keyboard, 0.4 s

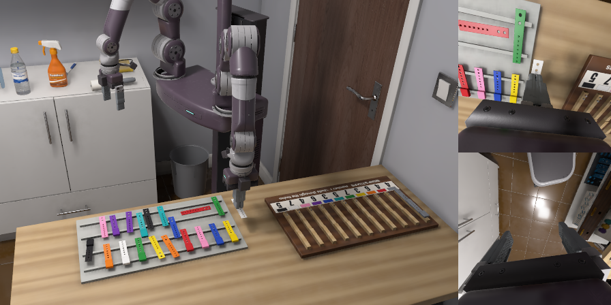R -413 772 1581, -1 100 0, 65 0 -76, 94. L 59 882 1121, -1 100 -1, 95 2 32, 2. Base. Camera 950, 2 53 85, 100 -3 0

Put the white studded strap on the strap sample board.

L> d99 f2 s5 x2
